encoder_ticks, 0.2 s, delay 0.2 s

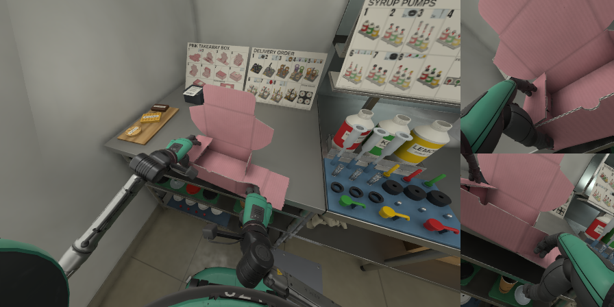R joints 6 27 -65 128 -45 -82 86, 343 -6 19, 43 14 -89, 89 -25 39, 59, tips 15 9 124, 23 84 125, 6 83 125, -10 41 66, -21 39 60. L joints -1 32 -10 127 10 -55 22, 486 210 68, 38 -2 -93, -92 15 -38, 93, tips 14 1 125, 24 -108 123, 6 -106 123, -10 -42 59, -21 -40 53. Torso joints 273. Base. Head 7 42. Camera 115 16 508, 68 9 -73, 12 -99 -1
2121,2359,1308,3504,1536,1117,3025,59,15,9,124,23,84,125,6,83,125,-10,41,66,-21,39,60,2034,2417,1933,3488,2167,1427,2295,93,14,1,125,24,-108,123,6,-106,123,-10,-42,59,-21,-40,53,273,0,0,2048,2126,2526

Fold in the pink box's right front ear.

2202,2419,1420,3535,1880,1207,2914,60,15,9,124,23,84,125,6,84,125,-10,41,66,-21,39,60,2051,2418,1918,3461,2186,1403,2288,77,15,-2,126,23,-97,127,6,-94,126,-10,-42,59,-21,-40,53,273,0,0,2048,2126,2526
